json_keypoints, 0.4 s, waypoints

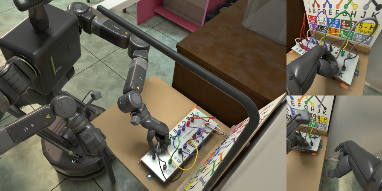R 461 -262 150, 21 28 -94, 80 -61 0, 51, tips 15 3 124, 15 92 125, 6 44 74, -10 40 66, -22 39 59. L 617 -163 70, 22 -47 -85, -91 -42 0, 8, tips 15 -30 124, 16 -63 125, 6 -43 75, -10 -41 62, -21 -39 59. Base. Camera 714 -543 900, -24 57 -79, 92 39 0
{"right": {"points": [435.2, -294.6, 262.0, 432.5, -240.2, 149.5, 488.6, -282.9, 149.6], "thumb": [15.0, 2.5, 124.3], "index": [15.4, 92.2, 125.4], "middle": [6.1, 43.9, 74.0], "ring": [-9.8, 39.7, 65.7], "little": [-21.7, 39.4, 59.4]}, "left": {"points": [590.4, -106.3, 172.7, 604.2, -169.0, 70.3, 629.6, -157.1, 70.3], "thumb": [15.2, -30.2, 123.9], "index": [16.2, -63.1, 125.2], "middle": [6.1, -43.4, 75.1], "ring": [-10.0, -40.9, 62.2], "little": [-21.5, -39.2, 58.6]}, "base": [0.0, 0.0, 0.000]}

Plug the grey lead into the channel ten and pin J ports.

{"right": {"points": [435.4, -294.2, 261.9, 431.3, -238.7, 149.3, 490.3, -283.6, 149.4], "thumb": [15.1, -0.5, 124.2], "index": [15.4, 94.6, 125.2], "middle": [6.1, 43.9, 73.8], "little": [-21.6, 39.5, 59.3]}, "left": {"points": [570.4, -93.0, 223.6, 582.7, -156.1, 121.2, 609.8, -143.7, 121.1], "thumb": [15.1, -29.3, 123.9], "index": [13.8, -64.4, 125.3], "middle": [6.1, -44.1, 74.8], "ring": [-10.0, -40.8, 64.8], "little": [-21.1, -39.4, 59.2]}}
